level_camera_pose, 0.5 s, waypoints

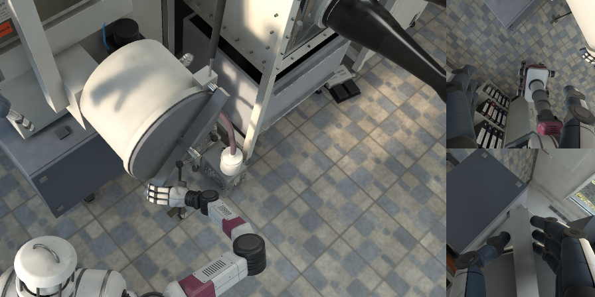R -110 1693 702, -87 37 33, -49 -69 -53, 32, tips 0 -25 145, 23 23 147, 0 25 147, -23 22 146. L -527 1253 707, 0 100 0, 100 0 -5, 126, tips 0 76 145, 23 -74 147, 0 -74 147, -23 -74 147. Camera 2659, 8 88 46, 100 -9 0
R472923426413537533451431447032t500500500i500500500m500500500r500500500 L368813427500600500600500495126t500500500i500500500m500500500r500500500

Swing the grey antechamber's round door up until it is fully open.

R471921424413536532452429448015t500526489i500486495m500484495r500488496
